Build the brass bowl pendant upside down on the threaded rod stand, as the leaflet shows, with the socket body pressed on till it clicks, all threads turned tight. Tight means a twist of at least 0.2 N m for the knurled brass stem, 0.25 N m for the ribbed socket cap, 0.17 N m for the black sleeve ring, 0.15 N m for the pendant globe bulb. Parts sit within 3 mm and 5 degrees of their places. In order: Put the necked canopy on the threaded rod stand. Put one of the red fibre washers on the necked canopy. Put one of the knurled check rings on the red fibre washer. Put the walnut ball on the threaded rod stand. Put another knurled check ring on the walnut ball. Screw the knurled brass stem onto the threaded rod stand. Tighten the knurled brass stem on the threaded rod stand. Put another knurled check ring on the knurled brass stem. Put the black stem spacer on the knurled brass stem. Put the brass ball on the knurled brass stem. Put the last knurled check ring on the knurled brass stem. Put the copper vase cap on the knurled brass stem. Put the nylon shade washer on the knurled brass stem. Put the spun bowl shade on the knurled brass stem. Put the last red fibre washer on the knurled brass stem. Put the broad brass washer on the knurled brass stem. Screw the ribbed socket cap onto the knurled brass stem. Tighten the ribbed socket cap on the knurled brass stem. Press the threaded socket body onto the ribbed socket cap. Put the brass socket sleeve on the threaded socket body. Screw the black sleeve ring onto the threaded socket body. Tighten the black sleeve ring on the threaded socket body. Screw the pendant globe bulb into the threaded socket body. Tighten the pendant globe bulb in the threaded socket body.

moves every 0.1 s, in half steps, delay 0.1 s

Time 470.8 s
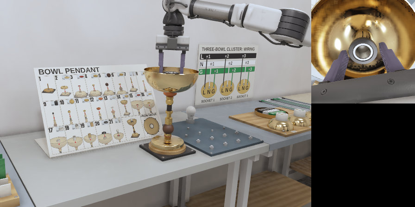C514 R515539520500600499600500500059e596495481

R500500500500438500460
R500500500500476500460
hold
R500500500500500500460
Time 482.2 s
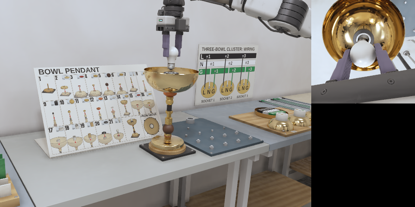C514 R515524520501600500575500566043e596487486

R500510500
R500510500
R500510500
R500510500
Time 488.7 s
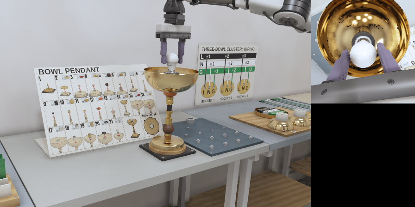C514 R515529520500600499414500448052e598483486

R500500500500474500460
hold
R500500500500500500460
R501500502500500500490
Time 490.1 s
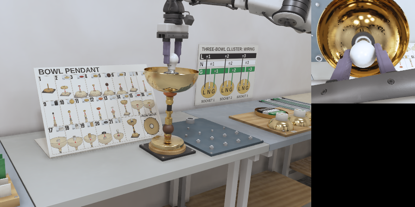C514 R515529520501600499425500434042e598483486

R501500502503612501500
R501500502502612499500
R500500500502610499500
R500500500502610499500
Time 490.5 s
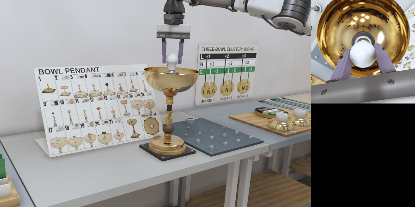C514 R515530520500600499401500512042e597485484

R500500500502610499500
R501500502502610499500
R500500500502612499500
R500498500503612501500
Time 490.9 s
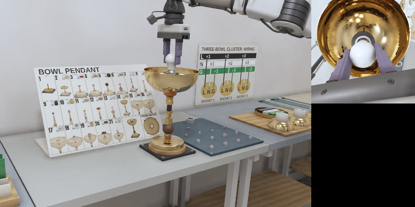C514 R515530520500600499450501586042e597488484

R498498501503610501500
R499498503502610499500
R499498503502610499500
R499498503504612498500
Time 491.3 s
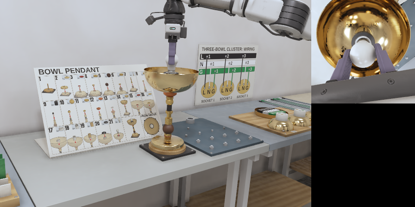C514 R515530520500600499530501595042e596490483

R501498502504612498500
R501498502504610498500
R501498502503610497500
R501498502503612497500
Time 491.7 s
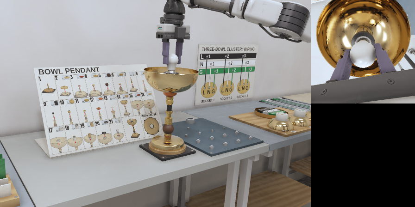C514 R515530520500600499586501551042e596491483

R501498502503612497500
R501498502501610497500
R501498502501610497500
R501498502499612498500
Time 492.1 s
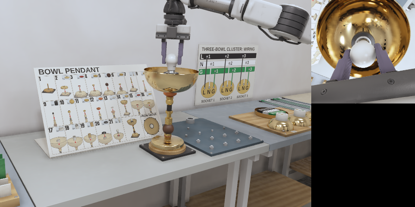C514 R515530520500600500592500462042e595494482

R501498502499612498500
R500498500499610498500
R500498500499610498500
R500498500499610498500
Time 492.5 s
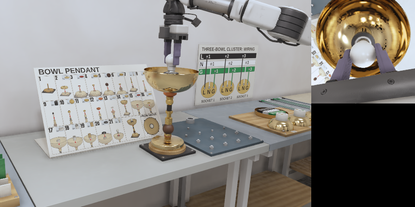C514 R515530520500600500543500410042e595494483

R500496500498604501510
R500496500498566501500
hold
hold
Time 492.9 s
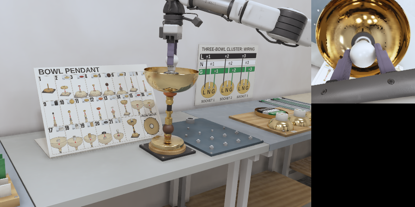C514 R515530520501600500476500403045e595495483

R501502497500492500500
R502502499500454500500
R500500500500412500500
R500500500498392501500
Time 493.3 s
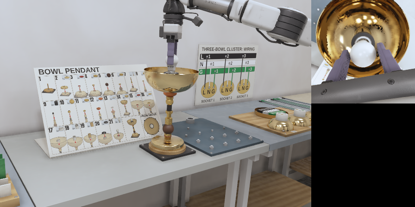C514 R515530520501600500489500401052e595495483

R500502500498390501500
R500500500500390500500
R500500500500388500500
R500500500500388500500
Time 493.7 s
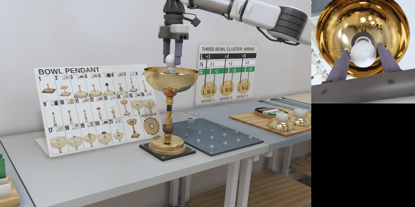C514 R515530520501600499564499423052e595494483

R501500502500390500500
R500500500500390500500
R500500500500390500500
R500500500498388501500
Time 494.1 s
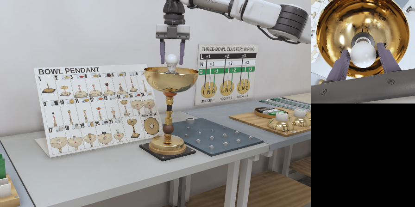C514 R515530520501600500600499496052e595493483

R500500500498388501500
R500500500500390500500
R500500500500390500500
R500500500500390500500
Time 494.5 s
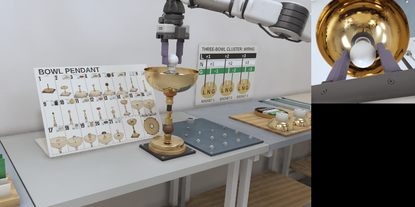C514 R515530520501600500562499578052e596491483

R500500500498390501500
R500500500498388501500
R501500502500388500500
R500500500500390500500
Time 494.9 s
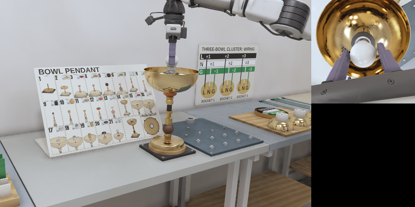C514 R515530520500600500484500599052e597489483

R500500500498390501500
R500500500498390501500
R500500500498388501500
R500500500500388500500
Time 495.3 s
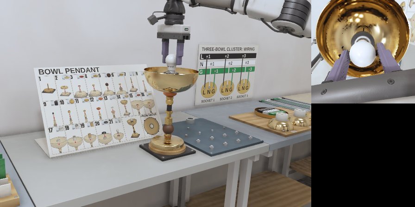C514 R515530520500600499416500555052e597486484

R500500500500390500500
R500500500500390500500
R501500502498390501500e499498503
R500500500497390499500
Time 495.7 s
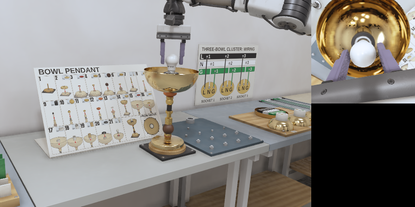C514 R515530520500600499403500475052e598485484

R500502500499396498460
R500500500500434500460
R502500499500474500460
hold
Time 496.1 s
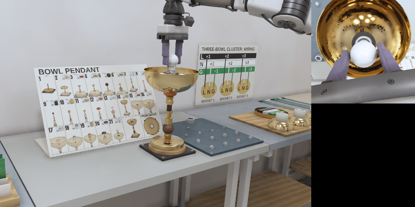C514 R515530520501600499433500425052e598484485

R500500500500500500460
R501500502500500500490
R501500502500500500490
R503500501500502500490
hold
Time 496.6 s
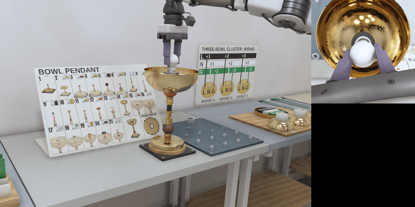C514 R515530520500600499436500424042e598484485

hold
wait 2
R500500500500546500500
R500500500500592500500
R501500502502612499500
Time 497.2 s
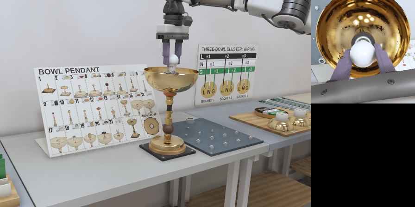C514 R515530520500600499414500449042e597485485

R500500500502612499500
R500500500502610499500
R500500500502610499500
R501500502502612499500
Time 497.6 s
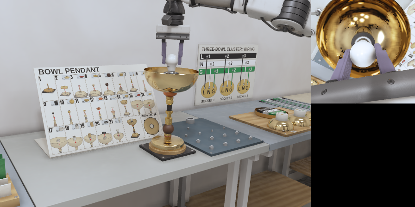C514 R515530520500600499402500519042e597487484

R500500500502612499500
R500498500504612498500
R500498500504610498500
R498498501502610499500
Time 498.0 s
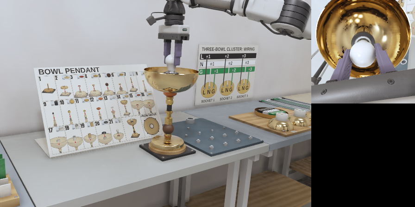C514 R515531520500600500449500586042e597489483

R498498501502612499500
R499498503502612499500
R499498503502612499500
R499498503504612498500
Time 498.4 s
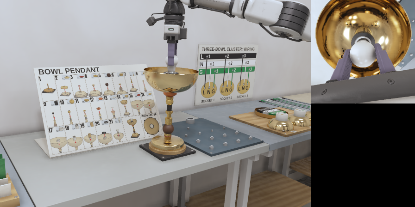C514 R515531520500600499539501592042e596491483

R499498503504612498500
R499498503504610498500
R499498503504610498500
R501498502501612497500
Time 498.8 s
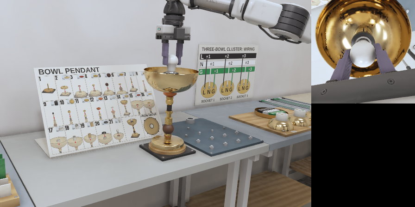C514 R515531520500600499594500534042e596493482

R501498502501612497500
R501498502501612497500
R501498502501612497500
R501498502500612496500
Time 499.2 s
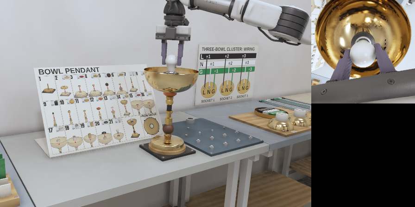C514 R515531520499600500588500452042e595494482

R501498502500610496500
R503498501499610498500
R503496501499612498500
R500496500499612498500
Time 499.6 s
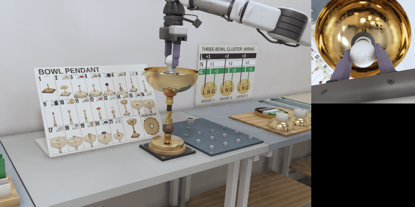C514 R515531520500600500534500406042e595495482

R502496499497604499510
R502496499498564501500
R502496499500524500500
hold
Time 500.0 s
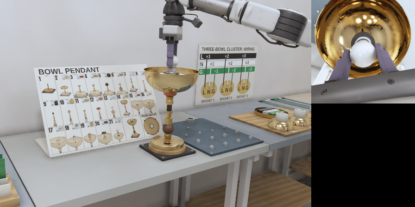C514 R515531520500600500475500403052e595496483

R500502500497492499500
R498502501497456499500
R500500500498416501500
R500500500500398500500
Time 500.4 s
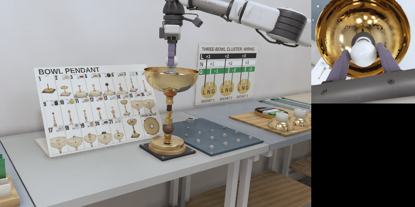C514 R515531520501600499506499400052e595495483

R500500500500396500500
R500500500500396500500
R500500500500396500500
R500500500500394500500
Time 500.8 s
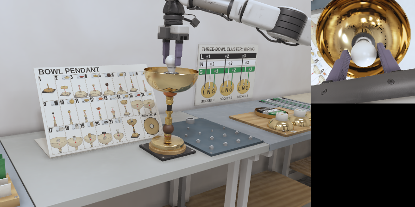C514 R515531520501600500575499433052e595494483

R500500500498394501500
R500502500498396501500
R500500500500396500500
R500500500500396500500
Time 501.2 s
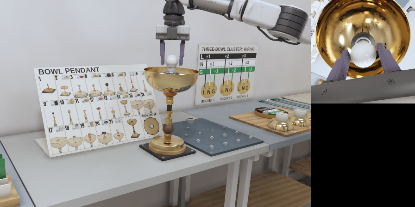C514 R515531520501600500600499506052e595493483

R500500500500396500500
R500500500500396500500
R500500500498396501500
R500500500498396501500
